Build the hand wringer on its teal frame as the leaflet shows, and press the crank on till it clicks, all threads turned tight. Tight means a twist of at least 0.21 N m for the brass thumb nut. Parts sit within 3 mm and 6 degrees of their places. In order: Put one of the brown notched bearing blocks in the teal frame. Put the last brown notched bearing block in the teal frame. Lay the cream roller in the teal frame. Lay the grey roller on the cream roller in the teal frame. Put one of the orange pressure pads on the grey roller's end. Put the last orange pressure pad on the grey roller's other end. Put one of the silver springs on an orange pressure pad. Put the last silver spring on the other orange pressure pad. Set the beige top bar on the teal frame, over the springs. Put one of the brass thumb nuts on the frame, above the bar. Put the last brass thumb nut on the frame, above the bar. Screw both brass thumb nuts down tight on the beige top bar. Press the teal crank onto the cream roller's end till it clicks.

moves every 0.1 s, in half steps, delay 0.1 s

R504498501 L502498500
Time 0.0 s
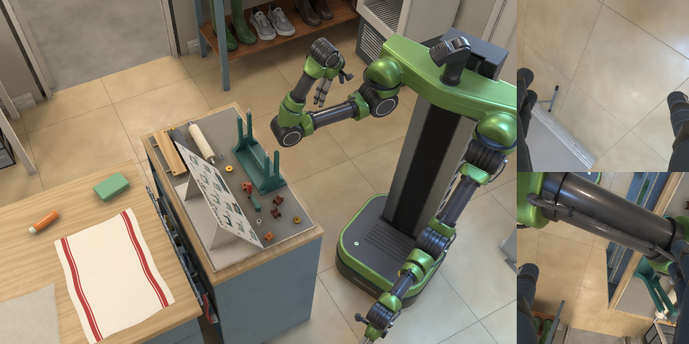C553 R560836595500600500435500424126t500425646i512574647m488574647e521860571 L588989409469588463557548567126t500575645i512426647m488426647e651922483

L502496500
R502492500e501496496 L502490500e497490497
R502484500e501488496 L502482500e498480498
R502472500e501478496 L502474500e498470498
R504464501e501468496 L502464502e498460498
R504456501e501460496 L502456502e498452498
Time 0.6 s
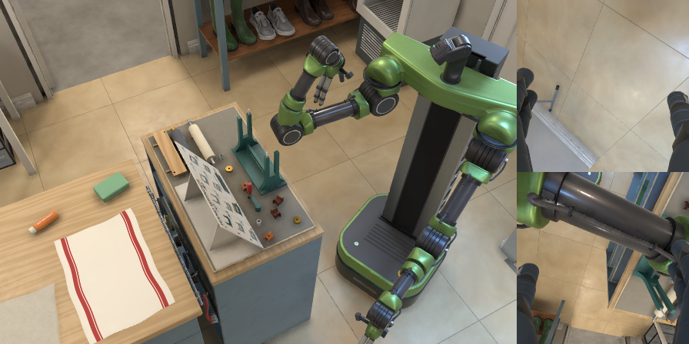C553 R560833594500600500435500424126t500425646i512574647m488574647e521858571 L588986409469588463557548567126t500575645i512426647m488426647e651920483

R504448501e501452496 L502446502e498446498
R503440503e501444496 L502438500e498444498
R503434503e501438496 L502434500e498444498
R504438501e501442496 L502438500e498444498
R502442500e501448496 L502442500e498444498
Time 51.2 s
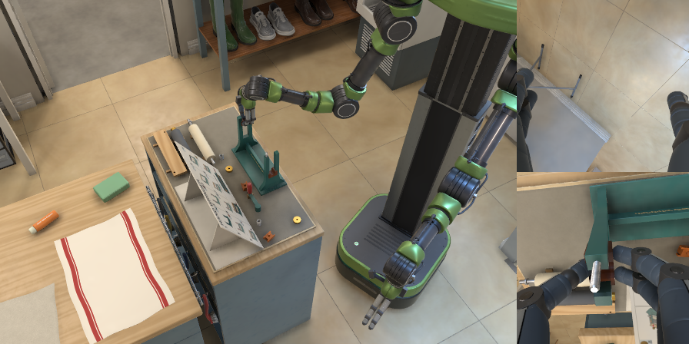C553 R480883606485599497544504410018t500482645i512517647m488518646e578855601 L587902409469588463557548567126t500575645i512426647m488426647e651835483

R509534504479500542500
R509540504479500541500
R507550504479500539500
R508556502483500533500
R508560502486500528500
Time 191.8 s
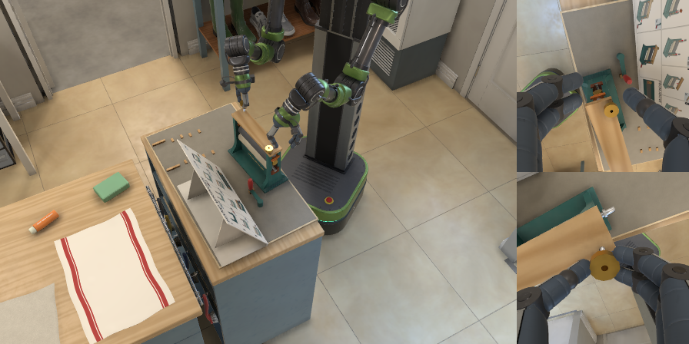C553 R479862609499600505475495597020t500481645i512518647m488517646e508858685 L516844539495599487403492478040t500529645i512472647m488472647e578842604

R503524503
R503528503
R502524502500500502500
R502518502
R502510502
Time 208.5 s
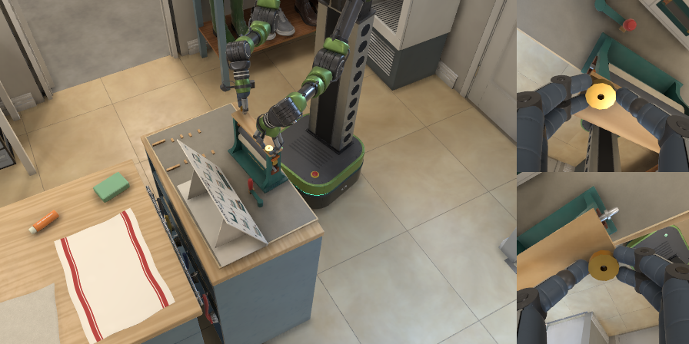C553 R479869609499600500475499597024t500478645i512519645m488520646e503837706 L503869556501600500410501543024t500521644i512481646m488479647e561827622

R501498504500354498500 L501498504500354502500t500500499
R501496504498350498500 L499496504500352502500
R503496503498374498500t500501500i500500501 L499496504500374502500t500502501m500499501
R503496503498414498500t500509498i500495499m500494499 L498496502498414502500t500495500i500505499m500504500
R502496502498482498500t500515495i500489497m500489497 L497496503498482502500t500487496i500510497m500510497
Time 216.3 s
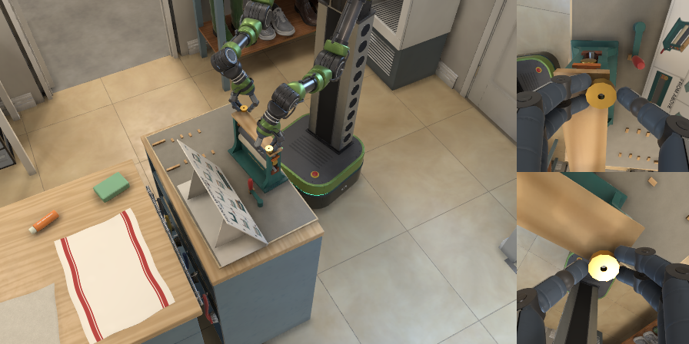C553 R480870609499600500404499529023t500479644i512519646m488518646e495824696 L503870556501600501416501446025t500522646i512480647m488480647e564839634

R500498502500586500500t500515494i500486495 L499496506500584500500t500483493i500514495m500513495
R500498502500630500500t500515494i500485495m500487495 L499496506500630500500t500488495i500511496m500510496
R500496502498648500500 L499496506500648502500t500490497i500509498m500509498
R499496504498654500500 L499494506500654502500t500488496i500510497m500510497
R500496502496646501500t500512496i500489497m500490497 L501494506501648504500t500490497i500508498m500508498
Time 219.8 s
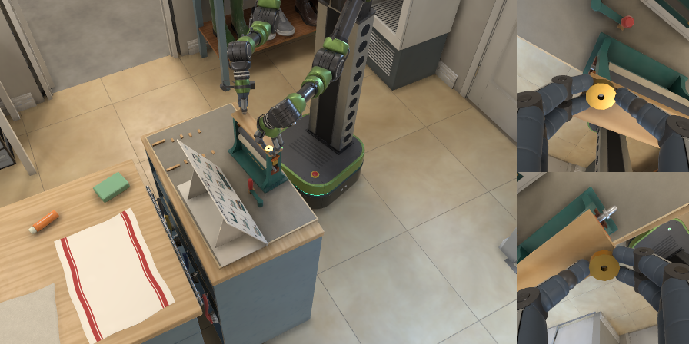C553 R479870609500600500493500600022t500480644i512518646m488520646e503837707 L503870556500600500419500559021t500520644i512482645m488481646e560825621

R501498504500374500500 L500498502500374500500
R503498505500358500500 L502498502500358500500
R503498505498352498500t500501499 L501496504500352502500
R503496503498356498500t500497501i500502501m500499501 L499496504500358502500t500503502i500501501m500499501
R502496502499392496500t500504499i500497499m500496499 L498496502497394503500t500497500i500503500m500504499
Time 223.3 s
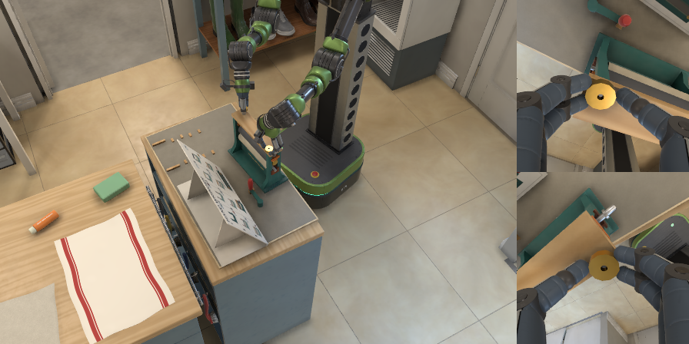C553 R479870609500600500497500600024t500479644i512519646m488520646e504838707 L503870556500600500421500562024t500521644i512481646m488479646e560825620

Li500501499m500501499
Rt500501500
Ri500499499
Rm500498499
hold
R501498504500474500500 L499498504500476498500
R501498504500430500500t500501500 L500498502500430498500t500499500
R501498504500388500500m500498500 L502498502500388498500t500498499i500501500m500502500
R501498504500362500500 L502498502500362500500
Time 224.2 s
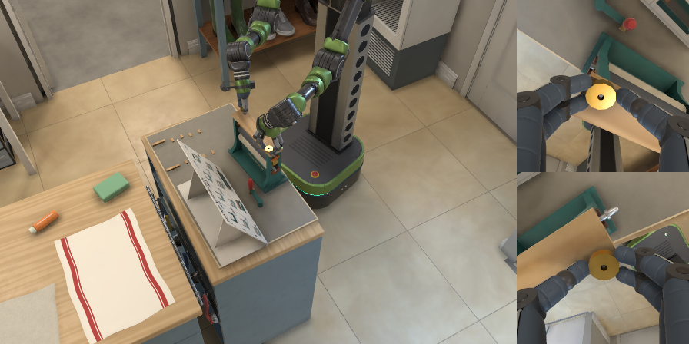C553 R479870609500600501476499597024t500479644i512519645m488519645e503837706 L503870556501600500410501544024t500521644i512481645m488480645e561826622

R501498504498352498500t500502500 L501496504500352502500m500501500
R501498504498350498500m500501500 L501496504498350502500
R502496502498372498500t500500501i500500501m500501501 L500496502498374502500t500501501m500501500
R503496503498414498500t500507498i500495499m500495499 L500496502498414502500t500494499i500505499m500506499
R501496504498482498500t500515495i500490497m500489497 L499496504498482502500t500486496i500511497m500511497
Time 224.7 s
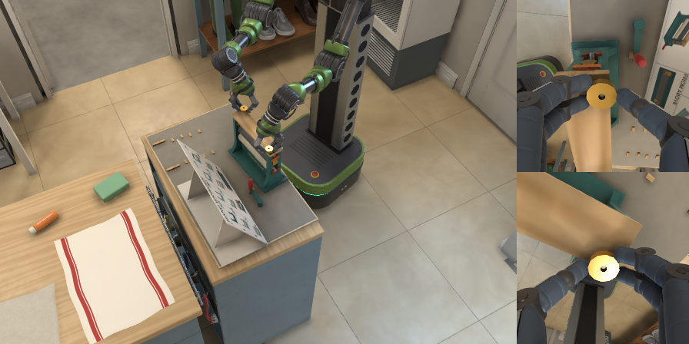C553 R480870609499600500406499534024t500478645i512519646m488519646e495825697 L503870556501600501413501450024t500521644i512481646m488480646e564838633

R499498504500556500500t500516494i500487496m500487496 L499498506500554502500t500485494i500512496m500513496
R499498504500612500500t500515494i500486495m500486495 L499498506500610500500t500487496i500511497
R500498502500642500500t500510497i500491498m500491498 L499498506500642500500i500511497m500511497
R500496502498652500500t500511496i500491497 L499496506500652502500t500486495i500511496m500511496
R500496502498654500500t500513496i500489497m500490497 L501498506502656502500t500484494i500512496m500512496
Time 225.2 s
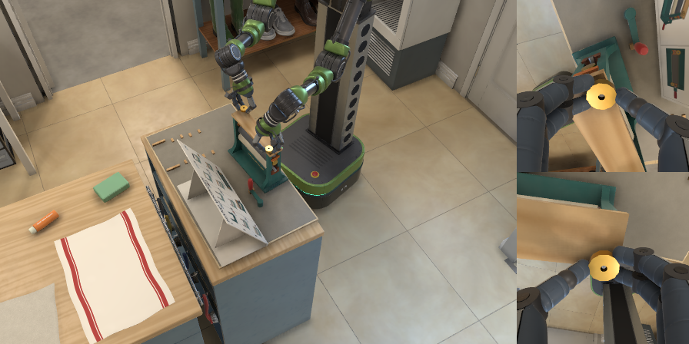C553 R479870609499600502434499576020t500480644i512518646m488517646e497830701 L503870556502600500400502497019t500519644i512483646m488482646e564836630

R500496502496626501500t500507498i500495498m500495498 L501496506502628502500t500492497i500506498m500506498
R500496502496580501500t500501500i500500499m500500499 L501496506502580502500t500501500i500499500m500500501
R500498502498510502500t500499500i500502500m500502500 L501496506502512502500t500502500i500498500m500498500
R501498504500442502500t500498500i500502500 L499498504502442500500t500502500i500498500m500498500
R501498504500392500500 L500498502500392500500
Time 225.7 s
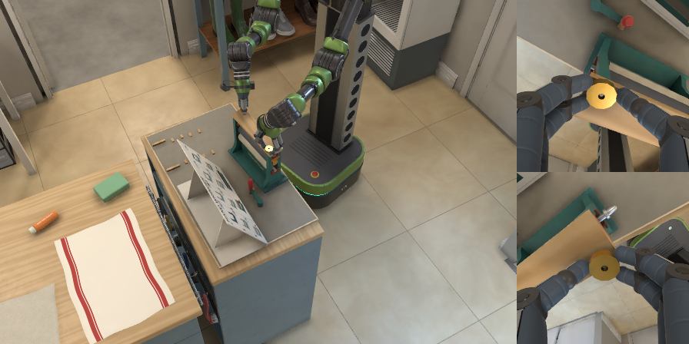C553 R479870609500600501489499599024t500478645i512520646m488519646e503837706 L503870556500600500417500555023t500521644i512481646m488481646e560825621

R501498504498364500500 L500498502500364500500
R502498502498354498500 L499498504500354502500
R502498502498350498500 L499496504500352502500
R503496503498372498500t500502500i500499500m500499500 L500496502498374502500t500498502i500501501m500502501
R503494505498414498500t500509497i500494498m500493498 L500496502498414502500t500503501i500498500m500499500
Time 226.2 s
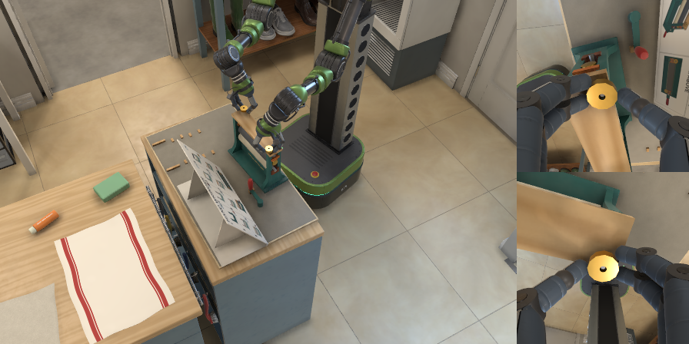C553 R479870609499600501412498548026t500477645i512521646m488519646e496828699 L503870556501600501407501464025t500522644i512480646m488480646e564837631

R501496504498482498500t500515495i500488497m500488496 L499496504498482502500t500495499i500504499m500504499
R500498502500556500500t500516494i500488496m500486495 L499498506500556500500t500488495i500509497m500510496
R500496502500612500500t500510497i500492498m500490497 L499498506500612500500t500483493i500513496m500515495
R500496502500640500500 L499496504500640500500
R500496502498650500500 L499496506500652502500t500484494i500513496m500514496
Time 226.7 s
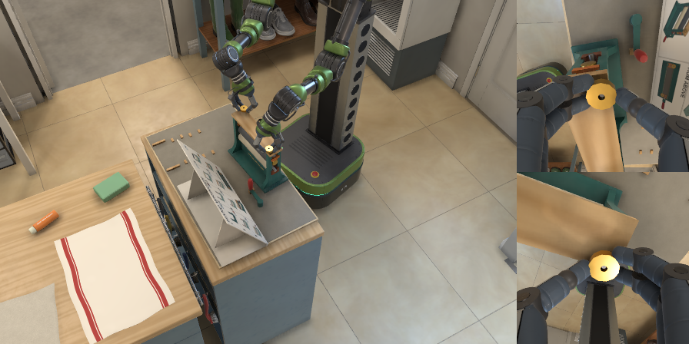C553 R480870609499600501420499560019t500481644i512517645m488517646e496827698 L503870556502600501403502477020t500519644i512483645m488482646e564837632

R500496502496654499500m500491497 L501496506500656502500i500512496
R500496502496628501500t500505498i500497499m500496498 L501494506501630504500t500492497i500506498m500507498
R500496502496580501500t500501500i500501500m500500499 Lt500500499i500499500m500500499
R500496502498510500500t500499500i500502500m500501500 L499496504502512502500t500501500i500498500m500498500
R501498504500442500500t500498500i500502500m500502500 L499496504502442500500t500501500i500498500m500498500
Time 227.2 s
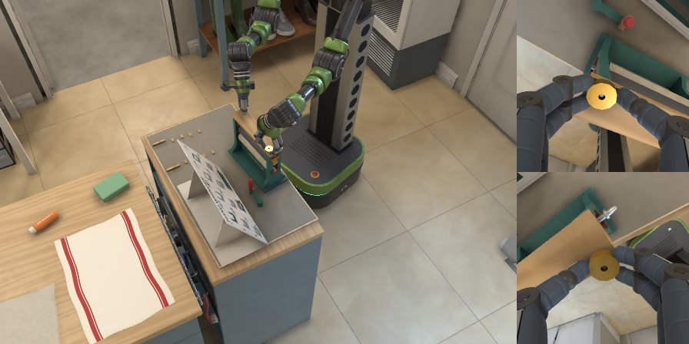C553 R479870609500600500493500600022t500480644i512519646m488519646e503837706 L503870556500600500419501559022t500521644i512482646m488481646e560826621

R501498504500392500500t500498500 L500498502500392500500
R501498504500364500500 L500498502500364500500
R503498505498352498500 L499498504500354502500
R503498505498350498500 L499496504500352502500
R503496503499372496500t500499500 L499496504500374502500t500500501m500502500
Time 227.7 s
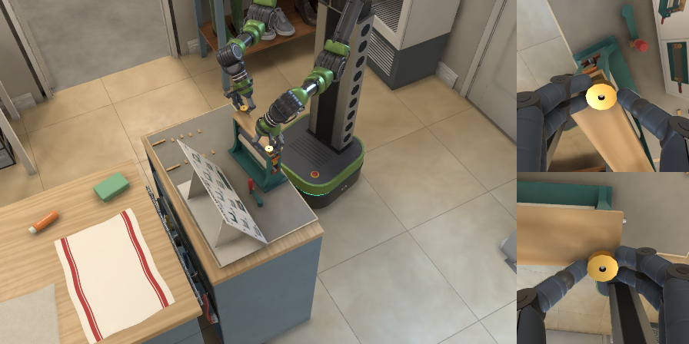C553 R479870610499600501425498566026t500477644i512520646m488520646e498831702 L503870556501600501401501484025t500522644i512481646m488479646e563835629

R503496503498414498500t500505499i500496499m500495499 L500496502498414502500t500493498i500506498m500507498
R502496502498482498500t500512496i500491497m500490497 L499496504498482502500t500486495i500512496m500512496
R499498504500556500500t500517494i500487496m500487496 L499498506498556500500t500485494i500513496m500513495
R500496502500612500500 L499496506500610500500t500488496i500511497m500512497
R500496502500640500500i500487497m500487496 L499496506500640500500t500491498i500508498m500508498
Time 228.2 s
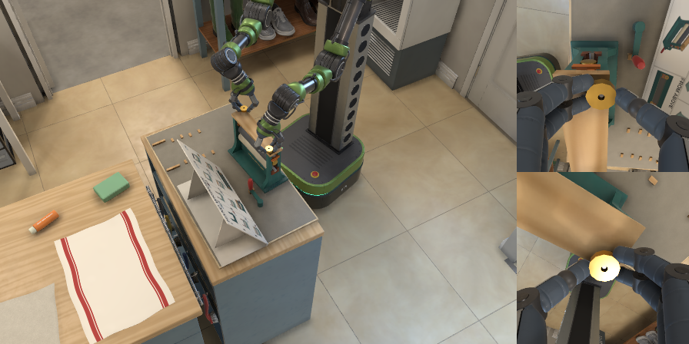C553 R480870609499600501410499543020t500480644i512518645m488517646e495824696 L503870556501600500409501458019t500519643i512483645m488482645e564839634

R500496502498650500500t500515495 L499496506502652502500
R499496504496654501500i500488496m500488496 L499496506502656502500t500488496i500509497m500509497
R500496502496628501500t500508498i500494498m500494498 L499496506501630504500t500494498i500505499m500505499
R500496502496582499500t500501500i500500499m500501500 L499496506501582504500t500500499i500500499m500500501
Rt500499500i500502500m500502500 Lt500502500i500499500m500499500
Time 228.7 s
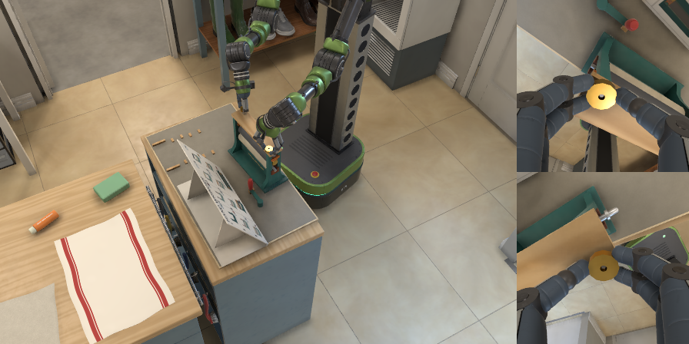C553 R479870609500600501487499599021t500479644i512518646m488517646e502837706 L503870556501600500416501554020t500520644i512483646m488482646e561827622

Lt500502500i500498500m500498500
Lm500499499
hold
Rt500500499 Lt500499500
hold
Rm500499499 L501496504
Ri500500499 Li500501499
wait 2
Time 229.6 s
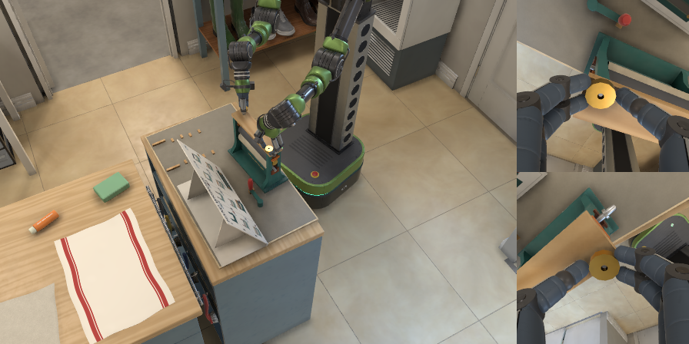C553 R479870609500600500497500600025t500478643i512520646m488519646e504838707 L503870557500600500421500562024t500521644i512480646m488479646e560825620

R501500504500454500500 L502498502500454500500
R501500504500406500500 L500498502500406498500
R501498504500368500500 L502498502500368498500
R501498504498354500500i500499500 L500498502500354500500i500501500
R502496502498350498500 L500498502498352502500
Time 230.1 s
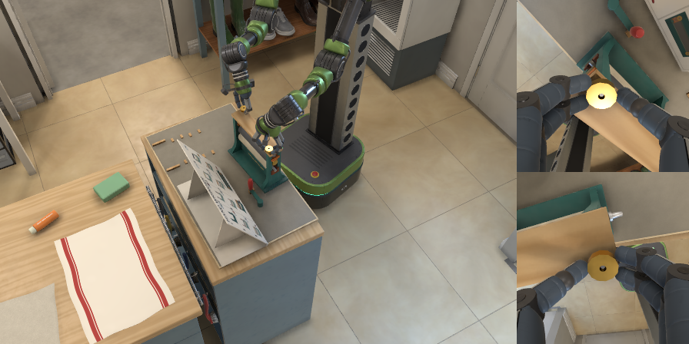C553 R480870609499600501449498586025t500478643i512520645m488519645e500835705 L503870556502600501401501516024t500522644i512481645m488480646e562831625

R502496502497356497500t500496502i500499501m500500501 L500498502498358502500t500503501i500501501m500502501
R502496502497392497500t500500501i500500501 L500496502498394502500t500496499i500502500m500503499
R501496504498444498500t500508499i500494499m500494499 L499496504498444502500t500489496i500507498m500508497
R501498504500520500500t500516494i500489496m500488496 L499496506500520502500t500483493i500512496m500513495
R500498502500586500500t500515494i500489495m500488495 L499496506500584500500t500486494
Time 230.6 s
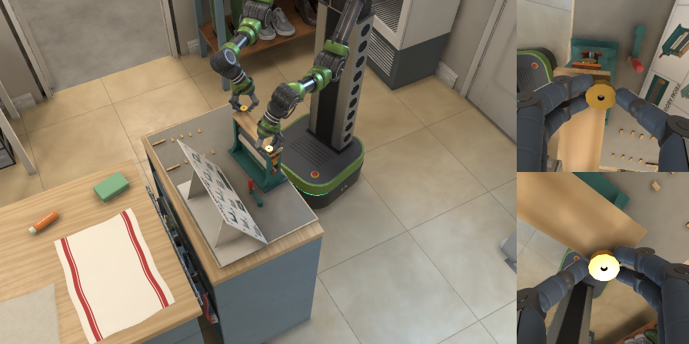C553 R480870609500600500404500527021t500480644i512518646m488518646e494823695 L503870556500600500417501444021t500519643i512483645m488481646e564839635

R500498502500630500500t500510497i500491498m500490497 L499496506500628500500t500487496i500510497m500512496
R500496502498648500500t500509498 L498496508500648502500t500486495i500510497m500514496
R500496502498654500500 L498496508500656502500t500485495m500513496
R500496502496646501500t500507498i500495498m500493498 L501496506502648502500t500488496i500508497m500510497
R500496500496604501500t500503499i500499499m500498499 L501496506502606502500t500496499i500503499m500503499
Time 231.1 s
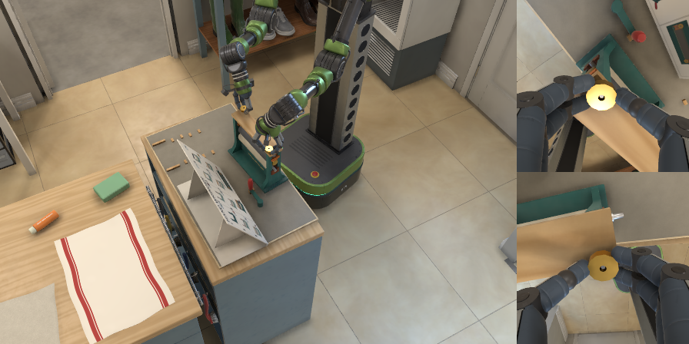C553 R479870609500600502462499593020t500480644i512517646m488517646e500834704 L503870556502600499405502530020t500519644i512484645m488482646e563832626

R500496500496548501500t500500499i500501500m500501500 L501496506502550502500t500501500i500499500m500499500
R500498502498474500500t500498500i500502500m500502500 L501496504502474502500t500502500i500498500m500498500
R501498504500414500500t500498500 L501496504502414500500
R501498504500374500500 L502498502500374500500
R503498505500356498500 L500498502500358500500
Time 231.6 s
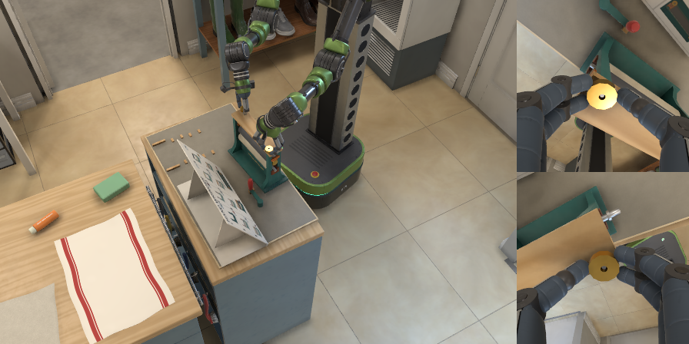C553 R479870609499600501467499594025t500478644i512519646m488520646e502837706 L503870556501600500406501535024t500522644i512482645m488479646e561828623

R503498505498350498500 L500498502500352502500
R503496503498356498500t500497501i500501500m500501500 L500496502500358502500t500503501i500500501m500502500
R503496503498392498500t500504500i500496499m500496499 L500496502498394502500t500496500i500503500m500504500
R503494503498444498500t500512497i500490497m500490497 L497496503498444502500t500489497i500508498m500509498
R501496504500520498500t500517494i500486496m500486496 L499498506498520502500t500483494i500512496m500513496
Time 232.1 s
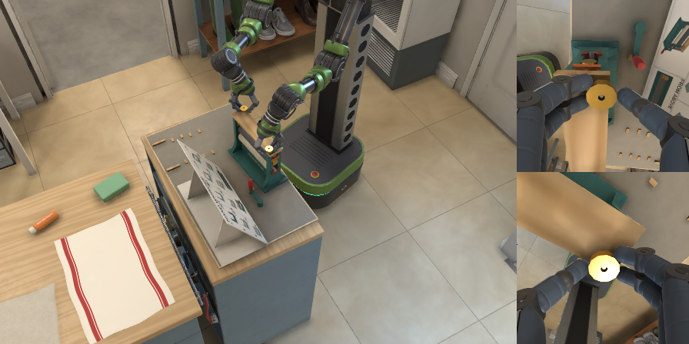C553 R480870609499600500404499529023t500478644i512519646m488519646e495824696 L503870556501600501416501446023t500521644i512482646m488480646e564838634

R500498502500586500500 L499496506500586500500m500513495
R500498502500630500500t500515494i500485495m500486495 L499496506500630500500t500485494i500514495m500515495
R500496502498648500500 L499496506500648502500m500514495
R500496502496654499500 L499496506500654502500
R500496502496646499500t500512496i500490497m500490497 L499496506501648504500t500488496i500509497m500510497
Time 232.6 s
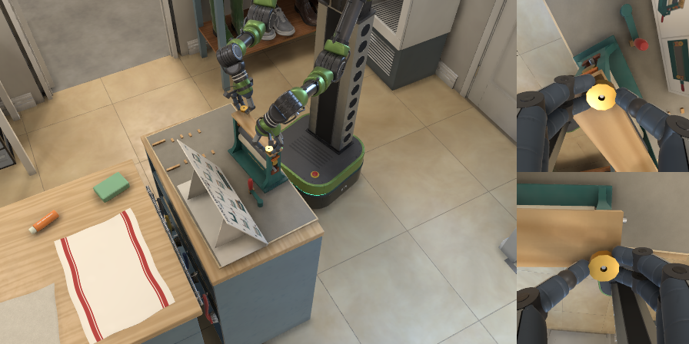C553 R479870609499600501443499582020t500480644i512517646m488517646e498832702 L503870556502600500400502509019t500519644i512484645m488482646e563834629

R500496502496604499500t500504499i500497499m500497499 L499494506502606502500t500496499i500503499m500503499
R500496502498548502500t500499500i500501500m500501500 L501494506502550502500t500501500i500499500m500499500
R502496502498474502500t500498500i500502500m500502500 L501496504502474500500t500502500i500498500m500498500
R501498504500414500500 L501498504500414500500i500498500
R501498504500374500500 L502498502500374500500
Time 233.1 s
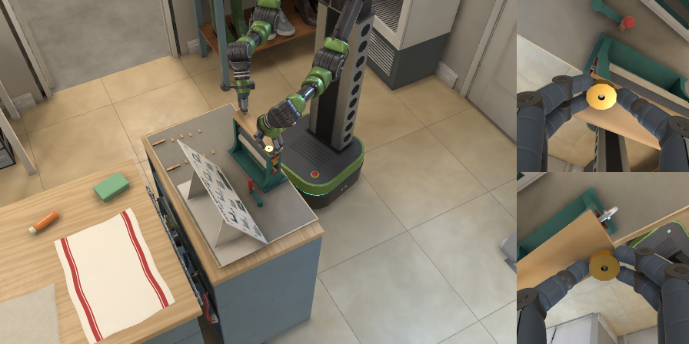C553 R479870609499600500483500599025t500478644i512520646m488519646e503837707 L503870556501600500414501551024t500522644i512482646m488480646e560826621

R501498504500358498500 L499498504500358500500
R503496503498352498500 L500496502500352502500
R503496503498356498500t500498501i500501500m500501500 L500496502500358502500t500503501i500499500m500499500
R503496503498392498500t500505499i500496499m500496499 L500496502497394503500t500496499i500504499m500504499
R502496502498442498500t500512496i500490497m500490497 L497496503498444502500t500488496i500510497m500510497
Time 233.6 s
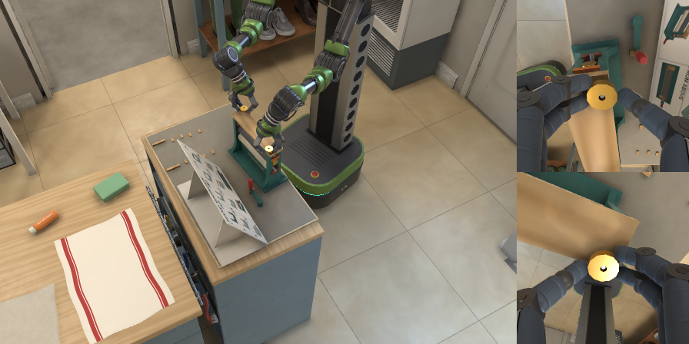C553 R479870609499600500408499540026t500476645i512520646m488520646e496827698 L503870556501600501410502456026t500523644i512481646m488480646e564837632

R501498504498520498500t500517493i500486495m500486495 L499498506498520502500t500483494i500514496m500514496
R500498502500586500500t500514495 L499496506500586500500i500512496m500514495
R500496502500630500500t500509498i500491498m500490497 L499496506500630500500t500486495i500513496m500514495
R500496502498648500500t500508498i500492498 L498496508500648500500i500512496
R500496502496654499500 L498496508500654502500t500485495
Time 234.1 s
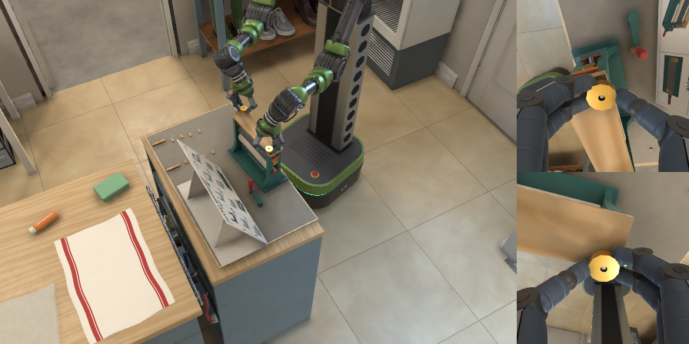C553 R479870609499600501427499568019t500480644i512517646m488517646e497829699 L503870556502600500401502487019t500519643i512484645m488482646e564837631

R500496502496646499500t500507498i500495498m500493498 L498496508502648502500t500489496i500509497m500510497
R500496502496606499500t500503499i500498499m500498499 L500496508503608503500t500496499i500503499m500503499
Rt500499500i500501500m500501500 Lt500501500i500499500m500499500
R500496502498522502500t500498500i500502500m500502500 L501496506502522502500t500502500i500498500m500498500
Rt500498500
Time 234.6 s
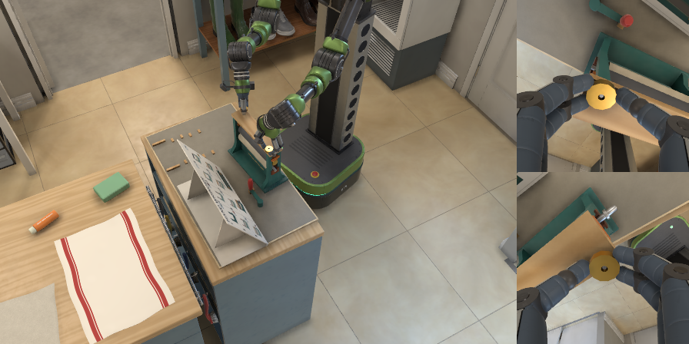C553 R479870609500600500496500600022t500479644i512518646m488519646e503838707 L503870556501600500421500561023t500521644i512482646m488480646e560825621

hold
Rt500501500
hold
Rm500499499
Li500502499
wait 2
R501500504502454500500 L500498502500452500500
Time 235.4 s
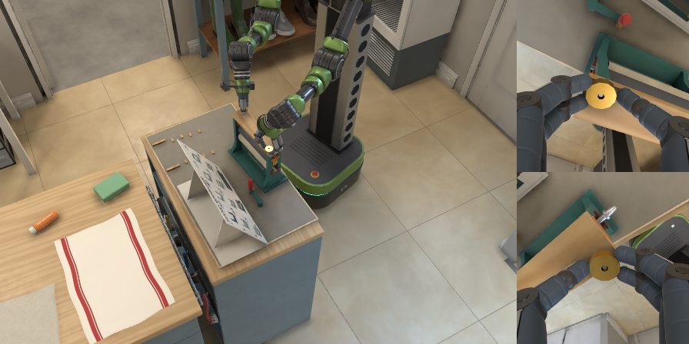C553 R479870609500600500497500600024t500479644i512520646m488520646e504838707 L503870556500600500422500562025t500522644i512481646m488479646e560824620

R503500505502406498500 L500498502500404498500
R503500505500368498500 L500498502500368500500
R501498504498354498500 L500498502500356500500t500499500
R501498504498350498500 L499498504498352502500
R502496502498356498500t500497501i500502501m500499501 L499496504498358502500t500504502i500497502m500502501
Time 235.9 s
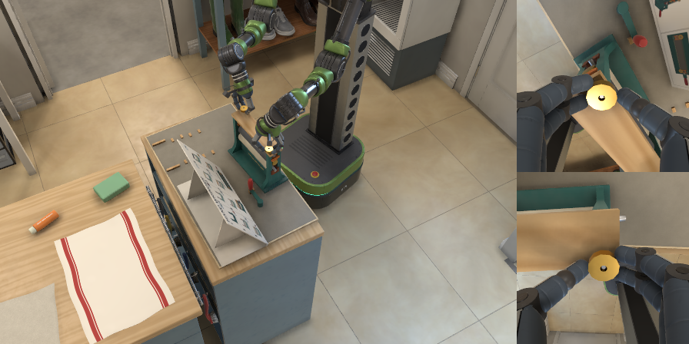C553 R479870609499600501432499573024t500478644i512520646m488520645e499833703 L503870556501600501400501495024t500522644i512482645m488479646e563833627

R503496503498392498500t500504499i500496499m500497500 L499496504498392502500t500497500i500502500m500504499
R503496503498444498500t500512496i500491497m500492497 L500496502498442502500t500490497i500508498m500509497
R500498502498520498500t500518493i500486495m500487495 L499498504498520500500t500483493i500514495m500513495
R500496502500586500500t500515495 L499496506498586500500t500486494
R498496502500630500500t500515495i500486496m500487496 L499496506500630500500t500491497i500510497m500509497
